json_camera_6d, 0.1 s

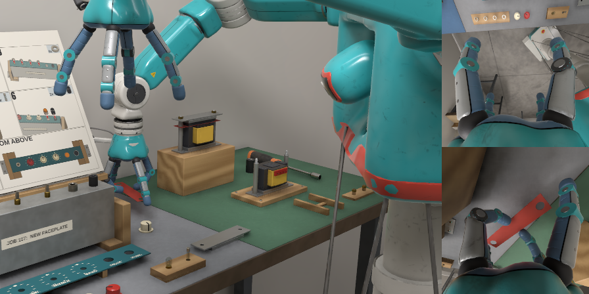R -194 93 1343, -4 97 26, 83 -11 54, 23, tips 0 -18 111, 83 0 118, 0 18 111, -85 0 117. L -124 -71 786, -3 97 25, 4 -25 97, 126, tips 0 73 123, 73 0 123, 0 -73 123, -73 0 123. Base. Camera 1324, 3 -97 -25
{"right": {"position": [-0.194, 0.093, 1.343], "rotation": [-0.555, -0.234, 0.798, 0.831, -0.114, 0.544], "gripper": 0.023, "thumb": [0.000, -0.018, 0.111], "index": [0.083, 0.000, 0.118], "middle": [0.000, 0.018, 0.111], "ring": [-0.085, 0.000, 0.117]}, "left": {"position": [-0.124, -0.071, 0.786], "rotation": [-0.999, -0.040, 0.027, 0.036, -0.251, 0.967], "gripper": 0.126, "thumb": [0.000, 0.073, 0.123], "index": [0.073, 0.000, 0.123], "middle": [0.000, -0.073, 0.123], "ring": [-0.073, 0.000, 0.123]}, "base": [0.000, 0.000, 0.000]}

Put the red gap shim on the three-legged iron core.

{"right": {"position": [-0.193, 0.050, 1.331], "rotation": [-0.555, -0.233, 0.799, 0.831, -0.115, 0.544], "gripper": 0.008, "thumb": [0.000, -0.014, 0.109], "index": [0.080, 0.000, 0.120], "middle": [0.000, 0.012, 0.108], "ring": [-0.080, 0.000, 0.120]}, "left": {"position": [-0.124, -0.071, 0.786], "rotation": [-0.999, -0.041, 0.026, 0.036, -0.251, 0.967], "gripper": 0.126, "thumb": [0.000, 0.073, 0.123], "index": [0.073, 0.000, 0.123], "middle": [0.000, -0.073, 0.123], "ring": [-0.073, 0.000, 0.123]}, "base": [0.000, 0.000, 0.000]}
